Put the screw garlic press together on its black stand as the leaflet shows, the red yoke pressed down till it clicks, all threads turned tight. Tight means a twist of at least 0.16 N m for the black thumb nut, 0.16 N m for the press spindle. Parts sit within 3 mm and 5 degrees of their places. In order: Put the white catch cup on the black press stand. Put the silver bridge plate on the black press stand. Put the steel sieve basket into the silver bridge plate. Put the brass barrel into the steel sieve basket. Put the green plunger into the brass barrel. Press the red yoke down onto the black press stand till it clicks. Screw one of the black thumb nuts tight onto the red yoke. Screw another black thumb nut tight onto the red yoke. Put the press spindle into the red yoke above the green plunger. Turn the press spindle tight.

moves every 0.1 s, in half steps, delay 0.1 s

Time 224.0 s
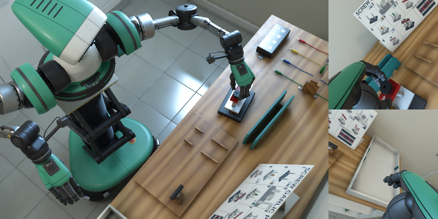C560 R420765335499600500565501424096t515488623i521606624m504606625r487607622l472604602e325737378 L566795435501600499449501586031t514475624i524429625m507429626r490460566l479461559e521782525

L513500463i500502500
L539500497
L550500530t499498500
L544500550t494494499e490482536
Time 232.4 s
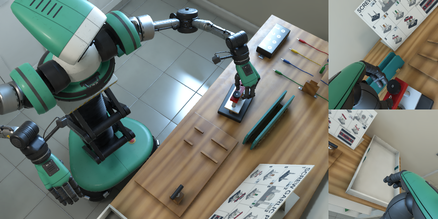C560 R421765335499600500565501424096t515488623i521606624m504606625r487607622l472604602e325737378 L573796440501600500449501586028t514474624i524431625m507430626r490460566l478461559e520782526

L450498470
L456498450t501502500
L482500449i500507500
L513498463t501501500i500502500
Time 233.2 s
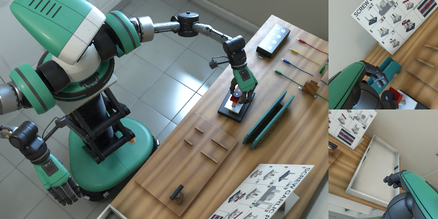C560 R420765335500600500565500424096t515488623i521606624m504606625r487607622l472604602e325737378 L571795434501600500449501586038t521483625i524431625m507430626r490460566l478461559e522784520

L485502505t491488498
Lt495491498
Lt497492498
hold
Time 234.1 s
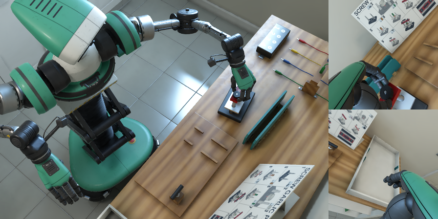C560 R420765335499600500565501424096t515488623i521606624m504606625r487607622l472604602e325737378 L569796435501600500449501586027t513477624i524435625m507436626r490460566l478461559e521784523

Li500505500m500506500
Li500506500m500506500
L498498501500506500500t501491499i500503499m499503498
L498498501500518500500t502480495i499507497m499507496r500500498l500500498
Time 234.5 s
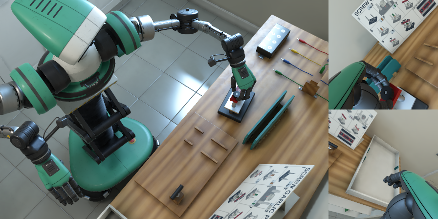C560 R420765335499600500565501424096t515488623i521606624m504606625r487607622l472604602e325737378 L569795434501600500449501586024t514479625i524439626m507440627r490460566l478461559e522784523

L498500501498526501500t503471491i498511495m499511493r500500497l501500497
L498498501498530501500t503471490i498513495m499512493
L498498501500530500500t503471491i497514495m499513494r500500497l501499498
L497496499499532498500t501480494i498511496m500510496r500500497l501499498
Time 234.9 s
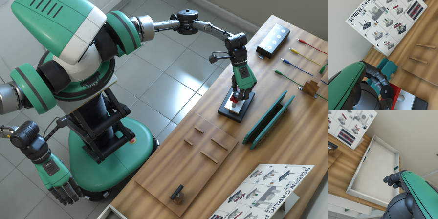C560 R421765335499600500565501424096t515488623i521606624m504606625r487607622l472604602e325737378 L569796435501600499465501594020t515474624i524438625m506440625r490460563l479461556e522784521

L497496499500532500500t500479494i498512496l500500498
L498496501500530500500t500476493i498513496m500510496r500500497l500500498
L498498501500530500500t499474492i498515495m499512495l500500498
L496498502500530500500t498473491r500499497l500499498
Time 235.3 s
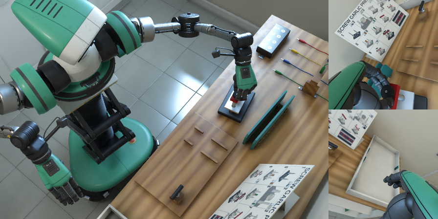C560 R421765335499600500565501424096t515488623i521606624m504606625r487607622l472604602e325737378 L570796435501600499485501599020t517474624i524437626m506441625r490460560l479460554e523786517

L496498500500532500500i497517494l500499498
L496498500500532500500
L496496502500528500500t497474491r499499499l500499499
L496496502500520500500
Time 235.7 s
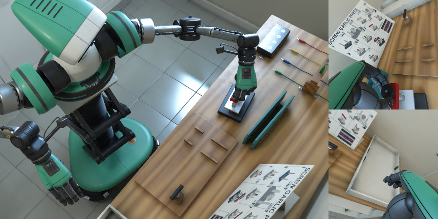C560 R421765335499600500565501424096t515488623i521606624m504606625r487607622l472604602e325737378 L570796434500600499506501600019t518474624i523437626m506442625r490459557l478459552e524786513

L496496502500512500500
L496496502500510500500t496474491r500498499
L496498502500510500500
L496496502500512500500t495474491m500509495
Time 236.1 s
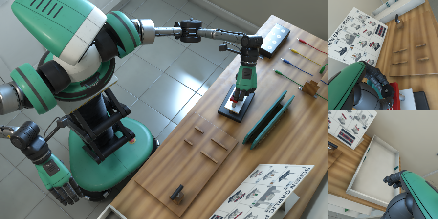C560 R421765335499600500565501424096t515488623i521606624m504606625r487607622l472604602e325737378 L570796434500600498515502599019t518473624i523437626m506443625r490458556l478458551e524786510

L496496502500512500500
L496496502500512500500
L495496503500510500500t494474491
L498498501500498500500
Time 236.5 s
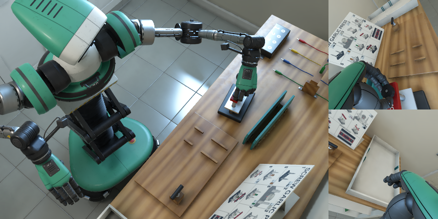C560 R421765335499600500565501424096t515488623i521606624m504606625r487607622l472604602e325737378 L570796434500600498522502597019t517473624i523437626m506443625r490457556l478458551e525786509

Lt493474491
hold
hold
hold
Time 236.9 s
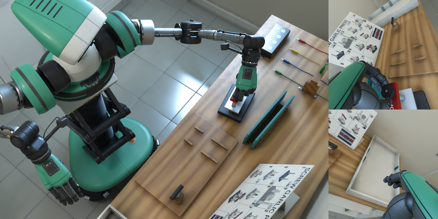C560 R421765335499600500565501424096t515488623i521606624m504606625r487607622l472604602e325737378 L570796434500600498520502598018t514473624i523437626m506443625r490457556l478458551e525786509

Lt496482494i499512496m500506497
Lt499495499i500504499m500502499
Lt500501500i500499500m500499500
Lt500501500i500499500m500499500
Lt500501500i500498500m500498500
Lt500502500i500498500m500498500
Lt500505500i500494500m500491500r500501502l500501501
Lt500507500i500492500m500485500r500503503l501502503
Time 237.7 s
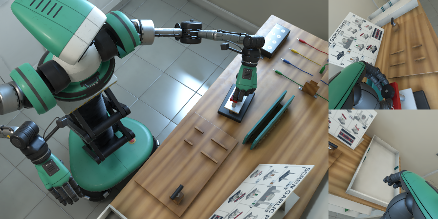C560 R420765335499600500565501424096t515488623i521606624m504606625r487607622l472604602e325737378 L569795434500600498521502598027t515477624i523433626m506438625r490457556l478458551e525786509

Lt500504500i500494499m500488500r500502506l501502506
Lt500501500m500494500r500501505l500500504
Lt500499500i501499500l500500503
Li501500500m500501500r500500502l500500502
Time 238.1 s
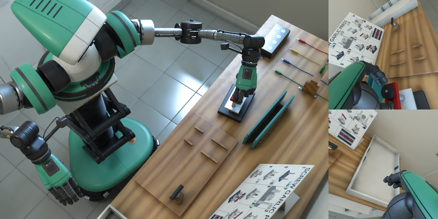C560 R420765335499600500565501424096t515488623i521606624m504606625r487607622l472604602e325737378 L569795434500600498521502598040t515481624i523427625m506426625r490459562l478460557e525786509

L496494497500498500500t500499500r500500502
L489474485500494500500r500500502l500500502
L475458466500488500500r500500502
L457468438500480500500
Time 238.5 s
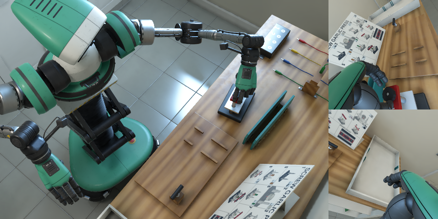C560 R421765335499600500565501424096t515488623i521606624m504606625r487607622l472604602e325737378 L567791431500600498517502599038t515480624i524427625m506427625r490459565l478460559e525785507

L443490417502472499500l501501501
L437506404502468499500r500500501
L436510402500468500500
L437514404500468500500
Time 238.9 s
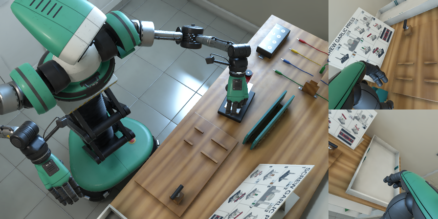C560 R420765335499600500565501424096t515488623i521606624m504606625r487607622l472604602e325737378 L555791414501600499496501600038t515480624i524427625m506427625r490460566l479461560e525788501

L435514405500468500500
L435514405500466500500
L435512405498466501500
L437512404498468501500
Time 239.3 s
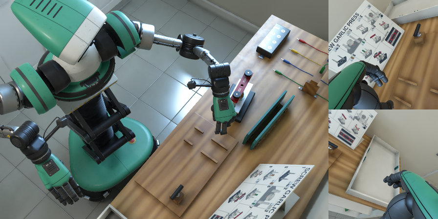C560 R420765335499600500565501424096t515488623i521606624m504606625r487607622l472604602e325737378 L542794394501600500474501596038t515480624i524427625m506427625r490460566l479461560e525790488

L435514405500468500500
L435514405500468500500
L435514405500466500500
L437514404500468500500
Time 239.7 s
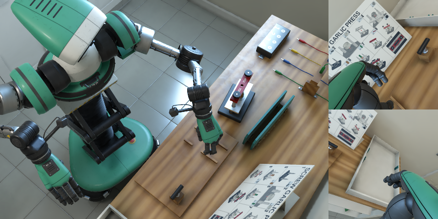C560 R420765335499600500565501424096t515488623i521606624m504606625r487607622l472604602e325737378 L529797375500600500453500588038t515480624i524427625m506427625r490460566l479461560e520790471

L437512404500468500500e460480406
L435514405500468500500
L435514405500466500500
L436522407500468500500
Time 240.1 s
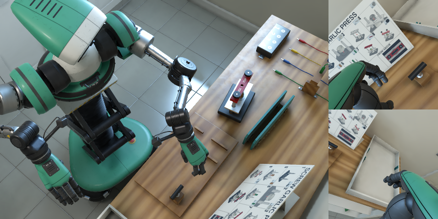C560 R420765335499600500565501424096t515488623i521606624m504606625r487607622l472604602e325737378 L516799356500600500435500576038t515480624i524427625m506427625r490460566l479461560e510786452

L442530415500470500500
L459546438500478500500
L476550463500488500500
L491536486
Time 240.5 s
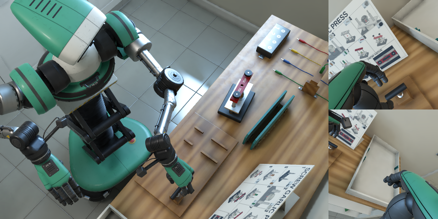C560 R420765335499600500565501424096t515488623i521606624m504606625r487607622l472604602e325737378 L507807343500600501424500564038t515480624i524427625m506427625r490460566l479461560e498784440

hold
hold
hold
L500502500500498500500
L504512498t500495500i500505500m500505500
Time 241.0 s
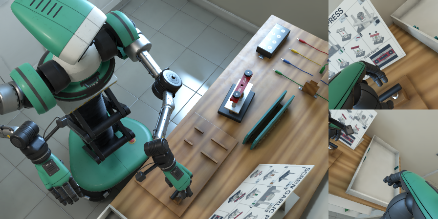C560 R420765335499600500565501424096t515488623i521606624m504606625r487607622l472604602e325737378 L507809342500600500423500564038t515480624i524427625m506427625r490460566l479461560e498785440

L505524497500496500500
L505526497t500495500i500505500m500505500
L502518499t500496500i500505500m500505500
L500508500t500496500i500505500m500505500
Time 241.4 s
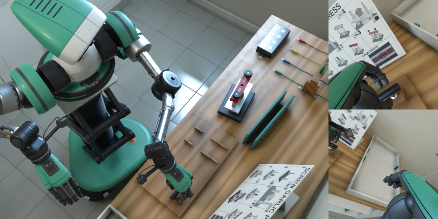C560 R420765335499600500565501424096t515488623i521606624m504606625r487607622l472604602e325737378 L508813342500600500422500563028t515475624i524432625m506432625r490460566l479461560e498787440

Lt500496500i500505500m500505500
Lt500496500i500505500m500505500
Lt500496500i500505500m500505500
Lt500495500i500505500m500505500
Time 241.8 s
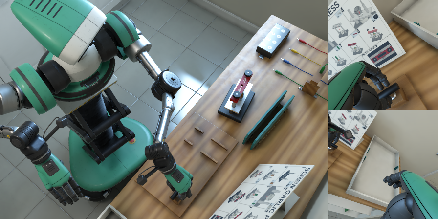C560 R420765335499600500565501424096t515488623i521606624m504606625r487607622l472604602e325737378 L508814342500600500422500563017t515471624i524439625m506439625r490460566l479461560e498787440

Lt500495500i500506500m501505500
Lt500499500i500502500m500501500
L501496502t501491497i499503498m500503498r500500499l500500499
L500476500t502483494i498506497m499507496r500500497l500500497
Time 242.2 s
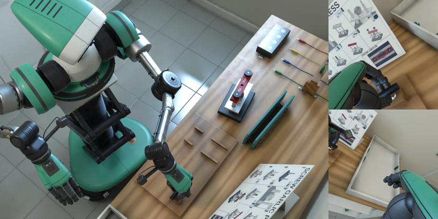C560 R420765335499600500565501424096t515488623i521606624m504606625r487607622l472604602e325737378 L508814342500600500422500563013t515470625i524442626m506441626r490460566l479461560e498787440

L501448502t502478492i498509496m499509495l501500497
L503418507t502480493i498510496r500500497e506454495
L509402518i498511496m500510495r500500497l501499497
L528410544
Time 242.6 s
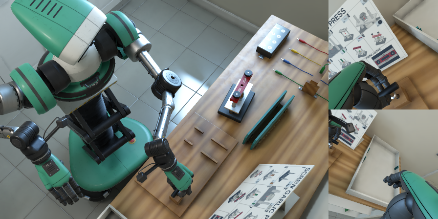C560 R420765335499600500565501424096t515488623i521606624m504606625r487607622l472604602e325737378 L509802343500600500422500563011t515467624i524442625m505442625r490460563l479461557e499780439

L544430570500498500500m500509496r500500497l500500498
L560450589500496500500r500500497l500500498e569490565
L561460595500494500500e568490574
L562470597r500499497l500499498e561496577
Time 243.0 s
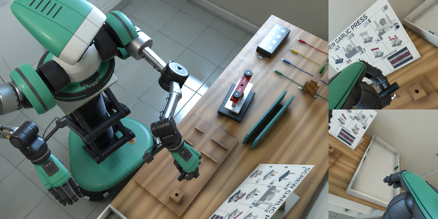C560 R420765335499600500565501424096t515488623i521606624m504606625r487607622l472604602e325737378 L517789356500600499421501561011t515468624i524442625m506442625r490460559l479461554e510778450

L562474597500496500500
L562476597502496499500
L563476599503494501500r499499499l500499499
L563476599
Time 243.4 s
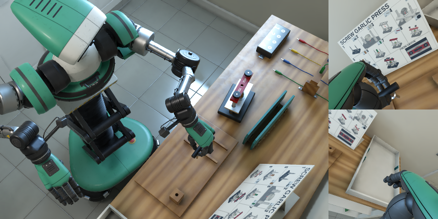C560 R420765335499600500565501424096t515488623i521606624m504606625r487607622l472604602e325737378 L529784375501600499419501559011t515468624i524442625m506442625r490459557l479460552e520779465

L564476598500496500500
L562476597500496500500r500498499l500499499
L562476597502494499500e523494580
L562474597502494499500e518490580
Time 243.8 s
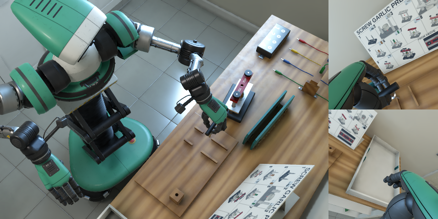C560 R420765335499600500565501424096t515488623i521606624m504606625r487607622l472604602e325737378 L542779394500600499417501556011t515468624i524442625m506442625r490457556l478458551e525779481

L562474597
L561474595500496500500
L559474596500496500500
L559474596500496500500
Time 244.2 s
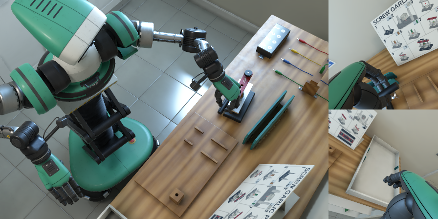C560 R420765335499600500565501424096t515488623i521606624m504606625r487607622l472604602e325737378 L554774414501600499416501553011t515468624i524442625m506442625r490457556l478458551e527778496

L561474595500496500500
L562478597502494499500
L561484595e491484569
L559502591500496500500e486490573
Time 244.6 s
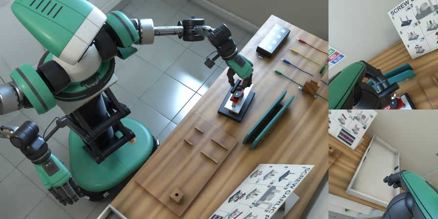C560 R420765335499600500565501424096t515488623i521606624m504606625r487607622l472604602e325737378 L567770433501600499414501551011t515468624i524442625m506442625r490457556l478458551e526776510

L554524585500496500500
L536548558500496500500
L519554531
L504538509
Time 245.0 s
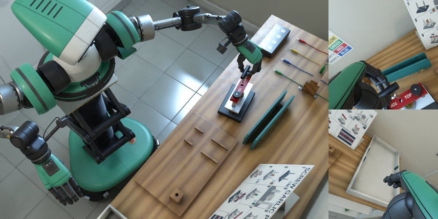C560 R420765335499600500565501424096t515488623i521606624m504606625r487607622l472604602e325737378 L576776448501600499413501549011t515468624i524442625m506442625r490457556l478458551e522776523

L501514502
hold
hold
hold
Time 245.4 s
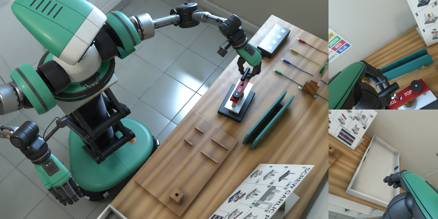C560 R420765335499600500565501424096t515488623i521606624m504606625r487607622l472604602e325737378 L576779448501600499413501549011t515468624i524442625m506442625r490457556l478458551e522776524

L500502500500502500500
L501506502500504500500
L502508504500506500500
L501508502
L500510500
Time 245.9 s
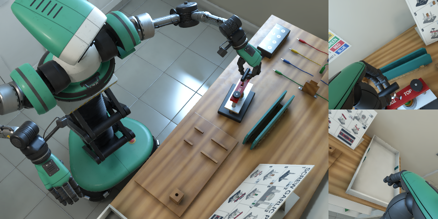C560 R420765335499600500565501424096t515488623i521606624m504606625r487607622l472604602e325737378 L577780448501600499414501551011t515468624i524442625m506442625r490457556l478458551e521776526

L500512500500502500500
L500510500
L500510500
L498510501
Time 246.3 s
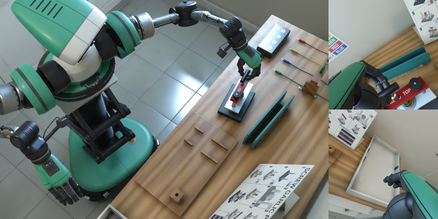C560 R420765335499600500565501424096t515488623i521606624m504606625r487607622l472604602e325737378 L577783448501600499415501552011t515468624i524442625m506442625r490457556l478458551e521776527

L500512500
L500510500
L500510500
L501510502
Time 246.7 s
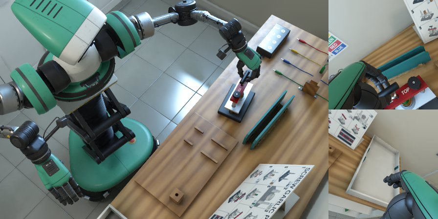C560 R420765335499600500565501424096t515488623i521606624m504606625r487607622l472604602e325737378 L577785448501600499415501552011t515468624i524442625m506442625r490457556l478458551e520776529

L500510500
L500510500
L498510501
L500510500t501480493i498509497
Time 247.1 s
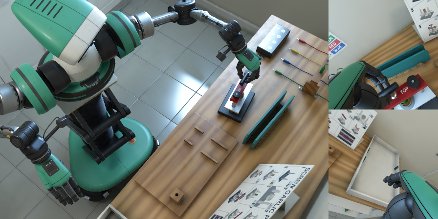C560 R420765335499600500565501424096t515488623i521606624m504606625r487607622l472604602e325737378 L577787448501600499415501552011t516468624i524442625m506442625r490457556l478458551e519776530

L503498501
hold
hold
hold
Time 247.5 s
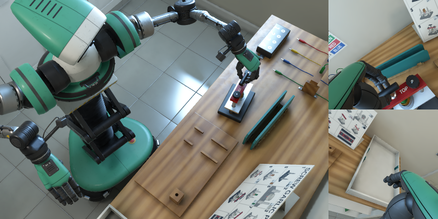C560 R420765335499600500565501424096t515488623i521606624m504606625r487607622l472604602e325737378 L577787448501600499415501552011t515468624i524442625m506442625r490457556l478458551e519776529

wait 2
Lt500490497i499505498m500505498
Lt500499500i500500501m500501500
L501500502t500501500i500499500m500499500
L501500502t500501500i500498500m500498500
Lt500501499i500498499m500497499
Lt500502500i500497500m500497500
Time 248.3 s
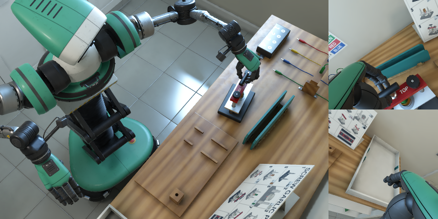C560 R420765335499600500565501424096t515488623i521606624m504606625r487607622l472604602e325737378 L577787449501600499415501552016t515471624i524440625m507440625r490457556l478458551e519776530

Lt500508500i500491500m500491500r500502504l500502503
Lt500513500i500486500m500486500r500501503
Lt500516500i500483500m500483500r500502507l501502506
Lt500510500i500487500m500487500r500500504l501500504
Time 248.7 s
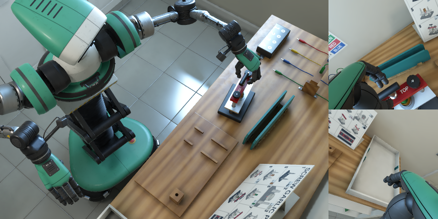C560 R420765335499600500565501424096t515488623i521606624m504606625r487607622l472604602e325737378 L577787449501600499415501552042t515482624i524426625m507426625r490458560l478460554e519776530

Lr500500504l501500502
Lr500500502l500500502
Lr500500502
hold
L500500500r500501501l500500501
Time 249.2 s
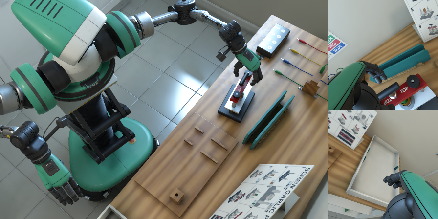C560 R420765335499600500565501424096t515488623i521606624m504606625r487607622l472604602e325737378 L577787449501600499415501552054t515487624i524419625m507419625r490459564l478460558e519776530

L500504500r500501501
Ll501500501
Lr500500501
L488500493r500500501
L469500477
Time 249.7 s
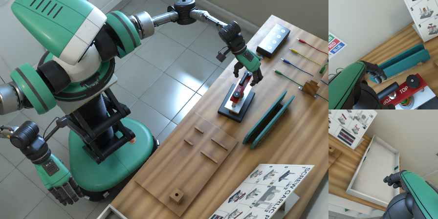C560 R420765335499600500565501424096t515488623i521606624m504606625r487607622l472604602e325737378 L577788448501600499415501552054t515487624i524419625m507419625r490459566l479460559e519776530

L453500476
L445498491l500501500
L451500519
L465500543
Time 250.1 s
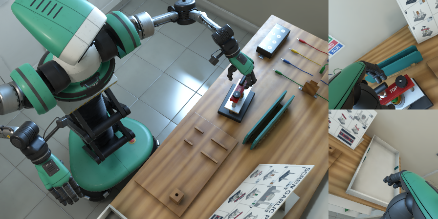C560 R420765335499600500565501424096t515488623i521606624m504606625r487607622l472604602e325737378 L568788445502600499415502552054t515487624i524419625m507418625r490459566l479461559e518774533

L485500558
L508500567m498506500
L532498562m497507499
L553502555502494499500m495507500
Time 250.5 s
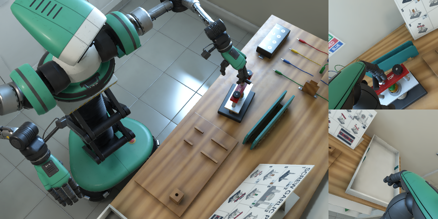C560 R419766334500600501565501424096t515488623i521606624m504606625r487607622l472604602e325737378 L564787454502600499416502554055t515487624i524419625m512415625r490460566l479461559e509763544

L561508531m494506500
L563514506
L551520478m494496501
L532524460m494492502
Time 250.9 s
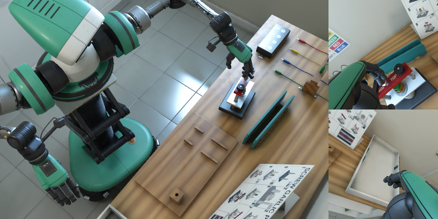C560 R419765335500600500565500424096t515488623i521606624m504606625r487607622l472604602e325737378 L572785456504600498416505554048t515487624i524419625m509429623r490460566l479461559e513768540

L507526455m494489503
L486524460m494487503
L472518478m493485503
L465512501m493485502
